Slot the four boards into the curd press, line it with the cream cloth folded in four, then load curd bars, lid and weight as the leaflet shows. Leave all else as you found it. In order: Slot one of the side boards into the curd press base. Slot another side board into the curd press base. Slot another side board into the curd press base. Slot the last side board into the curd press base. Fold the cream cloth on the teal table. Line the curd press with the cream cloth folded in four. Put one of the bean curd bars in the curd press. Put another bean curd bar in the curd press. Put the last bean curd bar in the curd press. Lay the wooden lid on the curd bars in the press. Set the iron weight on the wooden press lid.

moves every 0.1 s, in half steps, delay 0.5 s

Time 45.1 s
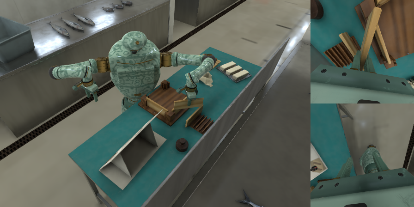C545 R398748501500600500419500559060e338717532 L556759501501600497489503599012e595714563

L459498525500536500500
L457498524502538501500
L460498523502538501500
L460498523500536500500
L459498525500536500500
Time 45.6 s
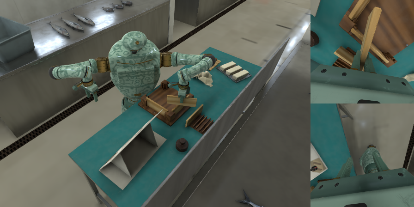C545 R398748501500600500419500559060e338717532 L545759507501600498524502597012e594713561

L460498523500536500500
L460498523500536500500
L464498521500532500500
L478498514500520500500
hold
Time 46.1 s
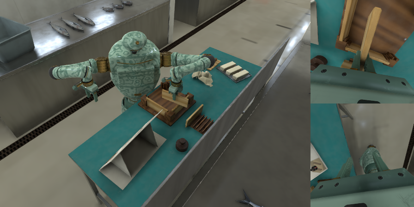C545 R398748501500600500419500559060e338717532 L534759513501600498556501583012e591711558

hold
hold
B499500501
B491504508
B478510521
